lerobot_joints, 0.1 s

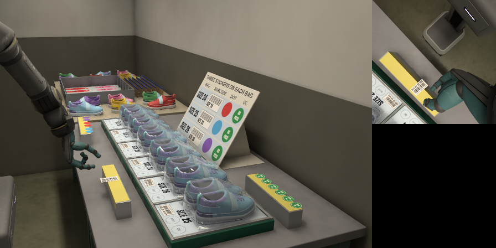R joints -7 11 37 132 -48 30 -97, 388 186 78, 87 -1 -50, -50 0 -87, 11, tips 12 22 105, 13 56 105, 6 36 62. Torso joints 537. Base. Camera 272 -832 505, 35 89 -30, 93 -36 1
{"j1.pos": -6.7, "j2.pos": 10.8, "j3.pos": 37.0, "j4.pos": 132.0, "j5.pos": -47.7, "j6.pos": 30.4, "j7.pos": -97.2, "grip.pos": 14, "thumb_x.pos": 12.4, "thumb_y.pos": 22.4, "thumb_z.pos": 104.5, "index_x.pos": 12.7, "index_y.pos": 55.9, "index_z.pos": 105.2, "middle_x.pos": 5.6, "middle_y.pos": 36.4, "middle_z.pos": 62.0, "t1.pos": 537.1, "forward.pos": 0.0, "left.pos": 0.0, "turn_left.pos": 0.0}

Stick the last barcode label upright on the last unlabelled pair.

{"j1.pos": -6.9, "j2.pos": 10.9, "j3.pos": 37.0, "j4.pos": 131.9, "j5.pos": -47.8, "j6.pos": 30.6, "j7.pos": -97.1, "grip.pos": 14, "thumb_x.pos": 12.5, "thumb_y.pos": 22.3, "thumb_z.pos": 104.6, "index_x.pos": 12.6, "index_y.pos": 56.0, "index_z.pos": 105.2, "middle_x.pos": 5.6, "middle_y.pos": 36.4, "middle_z.pos": 62.0, "t1.pos": 537.1, "forward.pos": -2.3, "left.pos": -12.1, "turn_left.pos": 0.0}
